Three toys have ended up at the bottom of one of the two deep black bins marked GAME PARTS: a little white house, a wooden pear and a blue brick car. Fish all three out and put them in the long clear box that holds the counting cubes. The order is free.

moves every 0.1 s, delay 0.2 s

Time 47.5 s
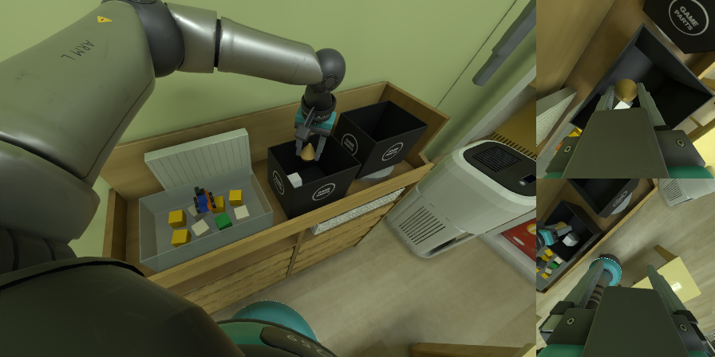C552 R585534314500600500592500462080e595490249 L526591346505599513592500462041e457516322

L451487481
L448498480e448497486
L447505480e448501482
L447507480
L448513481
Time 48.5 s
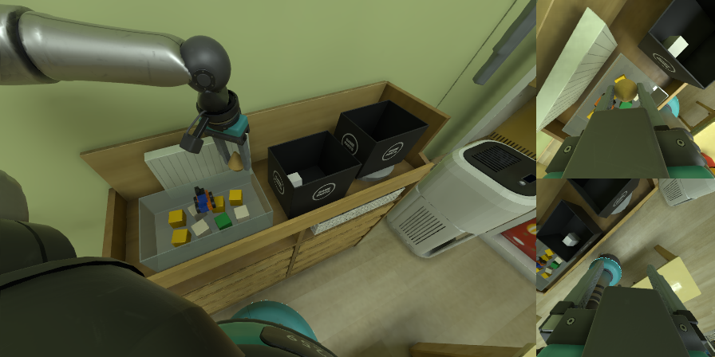C552 R585533314500600500592500462080e595490250 L478593328505599513593500462041e410521305

L499510500
hold
hold
hold
hold
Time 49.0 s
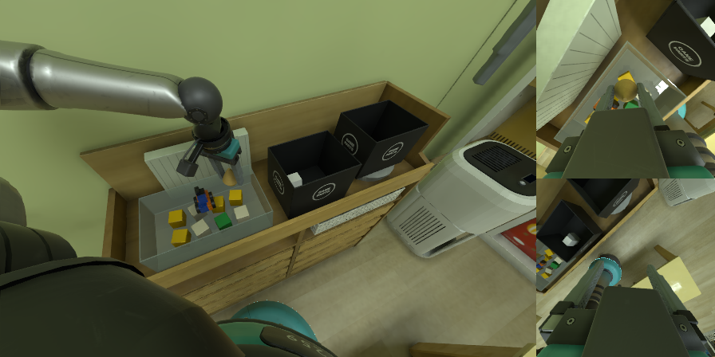C552 R585533314500600500592500462080e595490250 L476600327505599513593500462041e409523304

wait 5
L500506500
L501513500500499500500
L501522501e505504505
L501528501e508505507
L500526500
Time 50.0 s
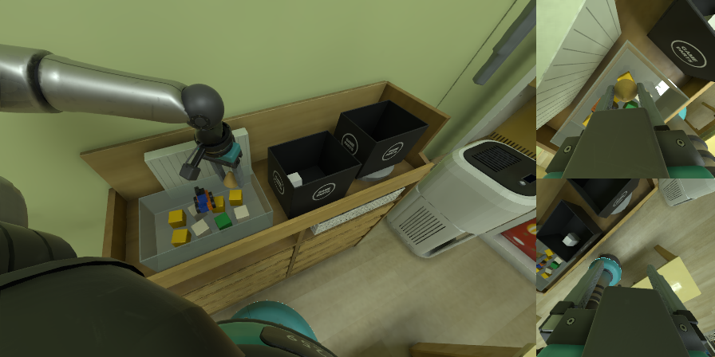C552 R585534314500600501592500462080e595490249 L476607328505599513593500463041e411525306

L500521500
L500513500
L500507500500500500512
hold
hold
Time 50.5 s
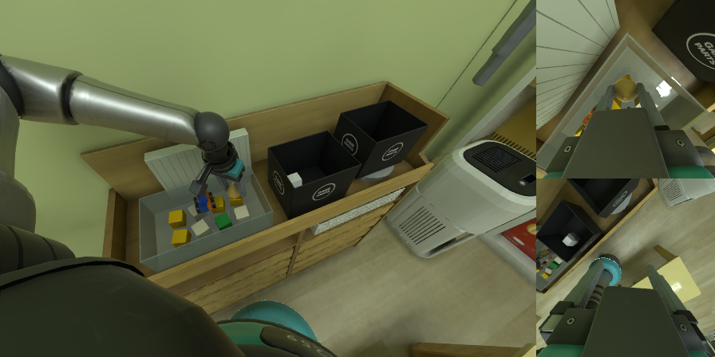C552 R585534314500600500592500462080e595490249 L476615328505599513593500463044e413528308

L500500500
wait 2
L500493500500502500500
L501484500499504500500
L503470500499508501500
L508459501498512502500
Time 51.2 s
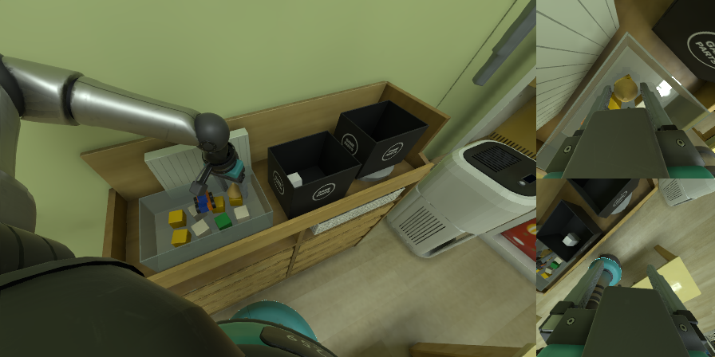C552 R585534314500600500592500462080e595490249 L477612328505599512592500461053e413527307

L517454502498515502500
L527454503498517502513e521476513
L536460505497518502500
L543467507497517502500
L549475508498517502500
